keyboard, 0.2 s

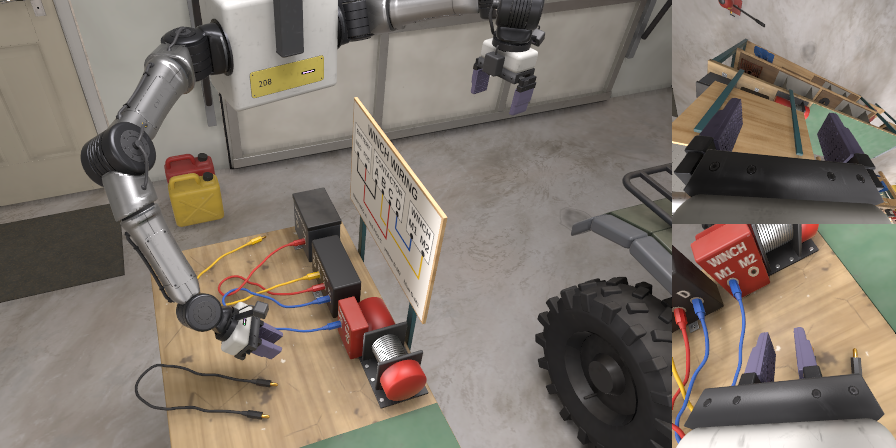R -118 927 652, 78 63 1, 2 0 -100, 26. L 331 519 956, -1 100 -4, 55 -3 -84, 94. Base. Camera 1026, 1 67 74, 100 -1 0

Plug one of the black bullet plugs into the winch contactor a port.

R> a27 f4 s22 e6 j1
